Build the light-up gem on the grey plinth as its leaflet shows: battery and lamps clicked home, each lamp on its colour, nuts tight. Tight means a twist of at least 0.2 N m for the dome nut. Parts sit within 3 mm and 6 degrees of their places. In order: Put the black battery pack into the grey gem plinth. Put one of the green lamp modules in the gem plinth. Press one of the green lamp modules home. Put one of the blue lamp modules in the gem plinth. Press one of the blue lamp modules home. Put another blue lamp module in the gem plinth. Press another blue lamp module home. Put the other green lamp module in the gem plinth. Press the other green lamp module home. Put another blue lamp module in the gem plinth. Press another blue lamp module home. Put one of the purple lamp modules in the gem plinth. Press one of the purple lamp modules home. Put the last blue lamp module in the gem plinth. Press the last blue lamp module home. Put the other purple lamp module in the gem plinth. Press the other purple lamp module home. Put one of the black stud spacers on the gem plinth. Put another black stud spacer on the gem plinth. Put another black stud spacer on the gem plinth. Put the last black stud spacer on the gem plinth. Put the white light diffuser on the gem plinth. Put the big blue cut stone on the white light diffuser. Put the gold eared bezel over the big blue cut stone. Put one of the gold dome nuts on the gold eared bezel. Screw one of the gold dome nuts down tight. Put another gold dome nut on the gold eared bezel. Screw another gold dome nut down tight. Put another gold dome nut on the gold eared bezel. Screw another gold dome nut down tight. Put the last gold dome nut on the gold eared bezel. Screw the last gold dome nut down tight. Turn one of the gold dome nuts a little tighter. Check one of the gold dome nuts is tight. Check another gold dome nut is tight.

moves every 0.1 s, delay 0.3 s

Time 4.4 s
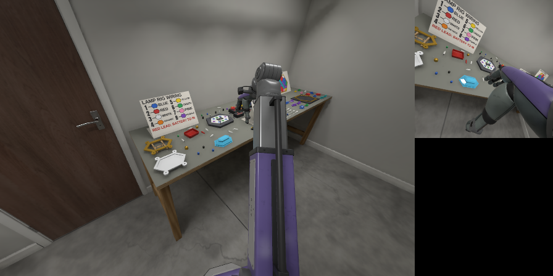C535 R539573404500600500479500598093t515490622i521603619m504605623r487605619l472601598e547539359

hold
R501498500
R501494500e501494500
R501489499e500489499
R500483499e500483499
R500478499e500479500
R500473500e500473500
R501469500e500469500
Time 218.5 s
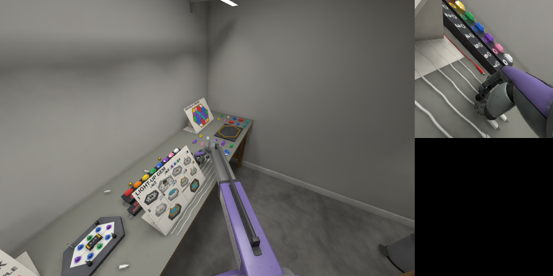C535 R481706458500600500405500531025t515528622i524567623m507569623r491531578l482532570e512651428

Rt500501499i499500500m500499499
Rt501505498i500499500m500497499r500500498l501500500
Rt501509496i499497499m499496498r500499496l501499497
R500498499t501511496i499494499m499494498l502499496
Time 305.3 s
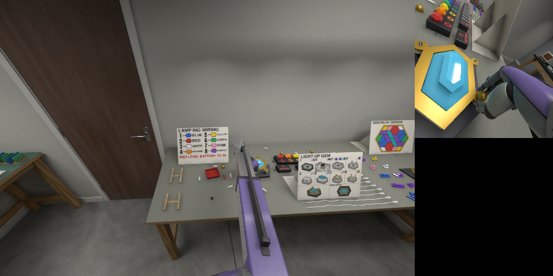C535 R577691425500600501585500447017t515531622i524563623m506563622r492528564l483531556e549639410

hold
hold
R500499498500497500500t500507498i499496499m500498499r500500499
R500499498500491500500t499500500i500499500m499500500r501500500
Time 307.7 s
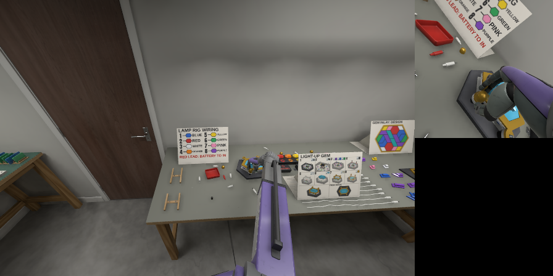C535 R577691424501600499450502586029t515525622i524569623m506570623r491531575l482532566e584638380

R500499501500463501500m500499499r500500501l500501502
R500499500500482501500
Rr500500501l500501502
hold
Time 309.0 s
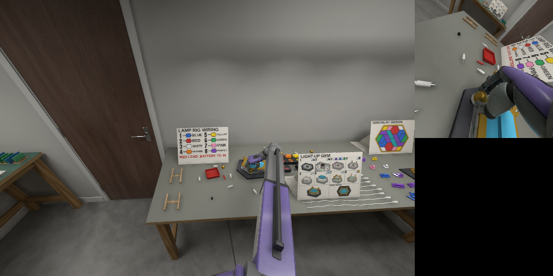C535 R577691425500600500401500514020t515529622i524565623m506564623r491531579l482532570e595639401

R500499498501549500500i499495499
R500499498501557500500t502512497i499494499r500499496l502499496
R500499499500558500500t503513496i499493498m499492497r500499496l501499496
R500499499501558499500t503514495r500499496l501499496
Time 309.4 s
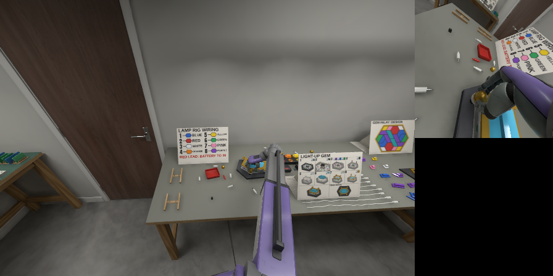C535 R577692425500600500406500534018t515530622i524564623m506564623r491531577l482532569e594639396

R500499499501558499500m499491496r500499496l501499496
R499499498501558499500i498493498m500492497r500499496l501500496
R499499499501558499500i498492498r500499496
R499498499501558499500t502513496r500499496l500500498
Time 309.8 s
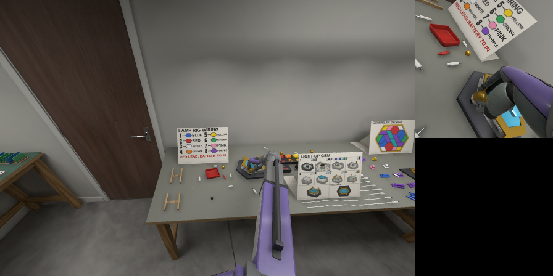C535 R577692425500600499455501589017t515531622i524564623m506563623r492529573l484530563e583638379

R499498500501558499500r500499496l500500498
R499499500501558499500
R500499500500558499500
R500498500500558499500r500500497l500501499
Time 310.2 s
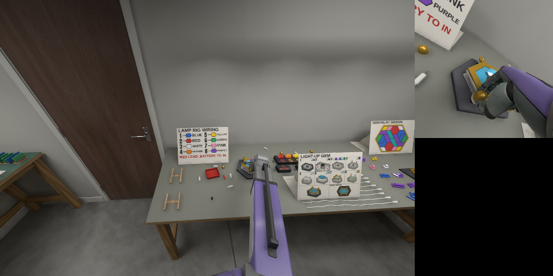C535 R577692424499600499530501595017t515532621i524565623m506563623r492528569l484530559e566638373

R500498500500558499500
R501498500499558499500
R501498500499559499500
R501498500499559499500
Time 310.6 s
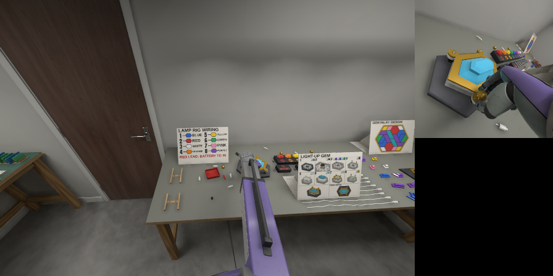C535 R577692424499600500588501548017t515531622i524565623m506563623r492528566l484530557e552638383

R501499500499558499500
R501499500499558500500
R501498499499547500500
R501498499499526500500
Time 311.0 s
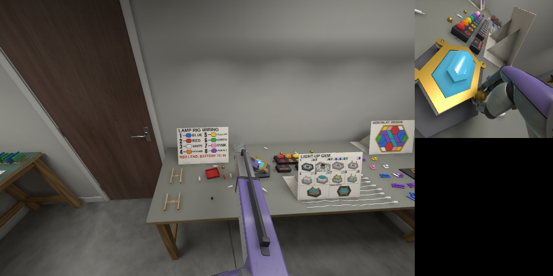C535 R577692424500600501596500473017t515531622i524564623m506562623r492528565l483531556e547639403

hold
hold
hold
R501498499500497500500t501508498i500497500m500497499
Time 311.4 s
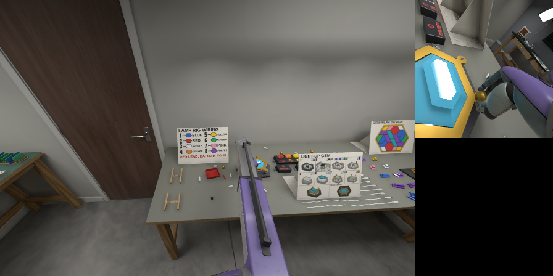C535 R577692424501600501566500425017t515531622i524564622m506562623r492528565l483531556e553639418

R501498499500492500500t501500500i500501500m500501500r500501500
R501499499500474500500t500499500r500500499
R501499499500457500500m500501500r500499500
R500499498500445500500t500500499i500501500m500501500r500499500
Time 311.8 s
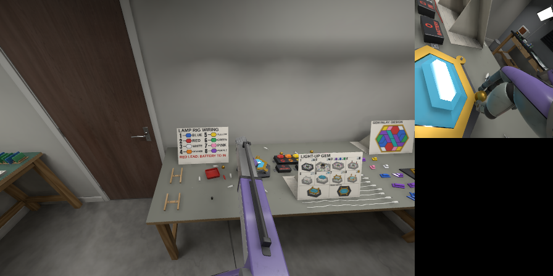C535 R577691425501600500566500425018t515530622i524564623m506563623r492528565l483531556e553639418

R499499498500442500500t500500499i500502500
R500499499500441499500t500497499i500504500m500503499
R500499499501442499500t499497500i500502500m500503500
R500499499501442500500m500504500r500501502l500500502
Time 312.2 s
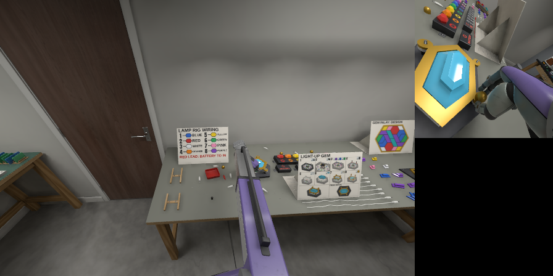C535 R577691425500600500596500471022t515528622i524565623m506565623r492527565l483531556e548639407

R500498498501442500500t500499500r499501505l499500508
R500498499501442500500i500501500m500502500r500501506l499500506
R500498499501442500500r499503507l499501509
R500499499501442501500r500502505l500501505
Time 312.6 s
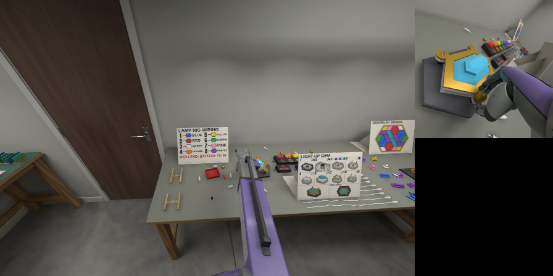C535 R577692425500600499593500537027t515525622i524568623m506567623r492527566l483531557e550638387

R501498499501443501500r499502505l500501504
R502498500502442501500l500501502
R501498501502442501500r500501502l500501502
R501499500501442502500l500500504
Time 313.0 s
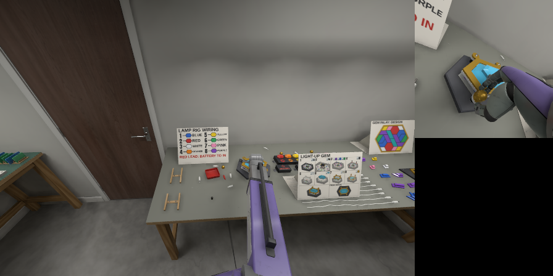C535 R577692424501600498533502595029t515525622i524569623m506569623r492530575l482532566e562638374

R500499500500442502500i500501500l500500503
R501498500500441502500
R500498501500441501500
R500498501500442501500
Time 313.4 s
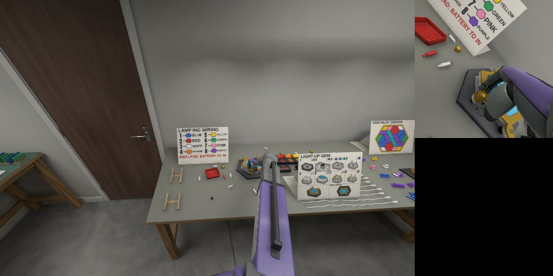C535 R577692424502600499458501591029t515525621i524569623m506569623r492531578l482532569e580638376

R499499500499446501500
R500499500499463501500
R500499500499483501500
hold
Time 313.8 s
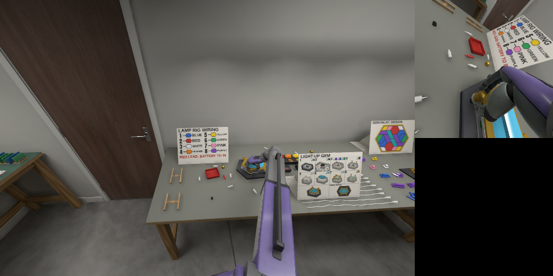C535 R577691424502600501407501536029t515525621i524570623m506569623r492531578l482532570e593638392

hold
Rt500501500i500501500m500499500
R500499499500501500500t500504500i500497500m500496500
Rt500508500i500494500
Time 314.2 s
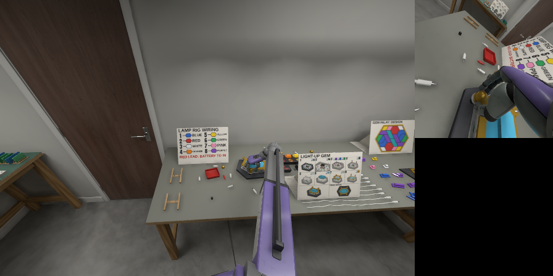C535 R577691425501600500401501513029t515525621i524570623m506569623r492531578l482532570e595639401

R500499499500502500500t500509501i500490500m500496501
R500499500500503500500t500503500i500497500m500496500
R499499500500507500500t500501500i500501500m500499500
R499500499500524500500t501507497i499499499m500497498r500500499l501500500
R500500499500543500500t501513495i499495498m500495497r500499496l501499496
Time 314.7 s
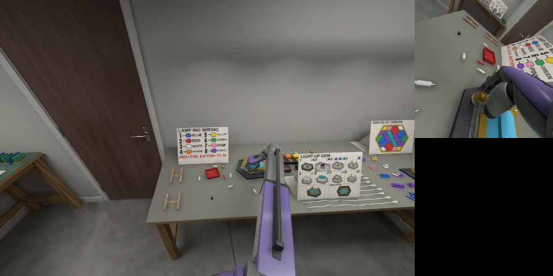C535 R577691425501600500401501515020t515530623i524565623m506566623r492531578l482532570e595639401

R500499498500555501500t502516494i499493498m500493497l502499496
R499499499501558500500t502514495r500499496l502499496
R499498499501558500500m500492497r500499496l502500496
R499498499501558499500r500499496l501499496
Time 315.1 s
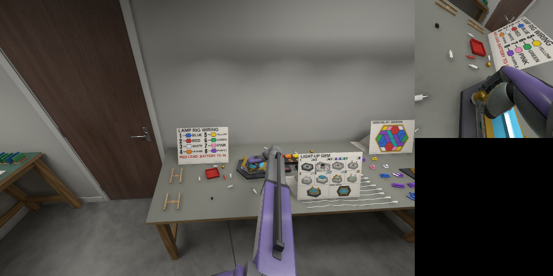C535 R577692425501600499414501551018t515531622i524565622m506565623r492531576l482532568e593639394

R500498499501558499500r500499496l501499496
R500498499501558499500r500499496l500499496
R500498499501557499500r500499496
R500499500501558499500r500499496
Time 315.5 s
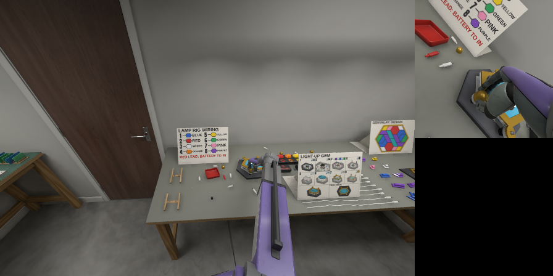C535 R577692424500600498474501596018t515532621i524564623m507565622r492530572l484531563e581638377

R500499500501558499500r500499496l500501498
R500498500501558499500
R500498500500558498500
R501498500500558498500r500500497
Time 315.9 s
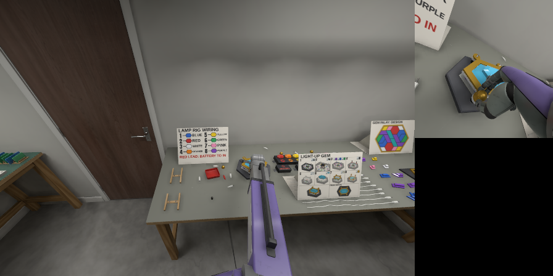C535 R577692424499600499547501588018t515532621i524564623m507565622r492528568l483530559e564638374

R501498500500559499500
R501498499499559499500
R501498499499558500500
R501498499499558500500
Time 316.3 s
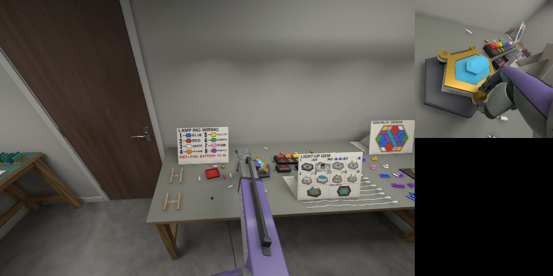C535 R577692425499600501595500531018t516532621i524564623m507565622r492528565l483531557e550638385

R502498499499558500500
R502498499498555500500
R501498498498537500500
R501498498499517500500
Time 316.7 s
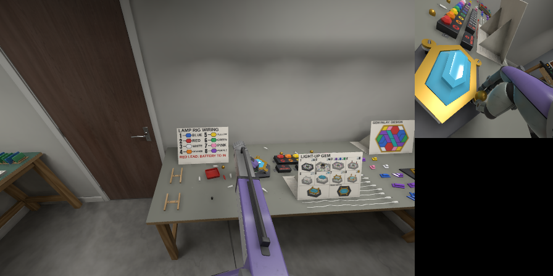C535 R577692425500600502590501456018t516531622i524564623m507565622r492528565l483531557e548639405

hold
hold
hold
R501498498499497500500t500508498i500498500m499497499
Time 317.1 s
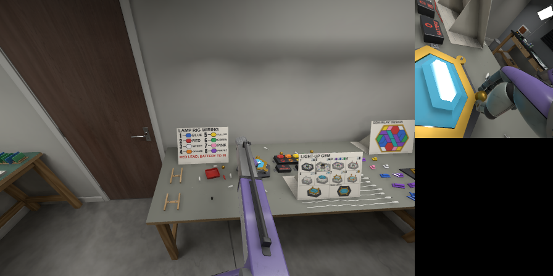C535 R577692425500600501564500423018t515531622i524563622m507564622r492528565l483531557e553639418

R501498498499491500500t500501500i500501500m500501500r500500501
R501498498500474500500t500499500r499500500
R500499498500457500500i500501500r500500499
R500499498500445500500t500500499i500501500m500501500r500500499
R499499498500442499500t499500499i500502500m500502500
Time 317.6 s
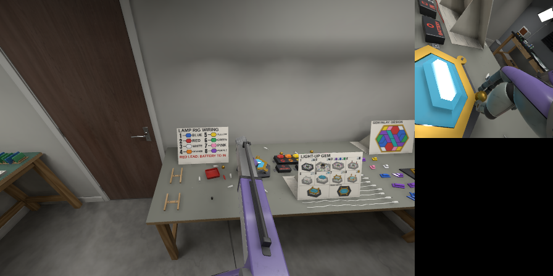C535 R577691425500600500567500426019t515530622i524564623m506564622r492528565l483531557e553639418

R500499499500441499500t500498500i500503500m500503500
R500498499501442499500i500502500
R501498499501441500500t500498500r500500502l500500502
R500498498501441500500r500501505
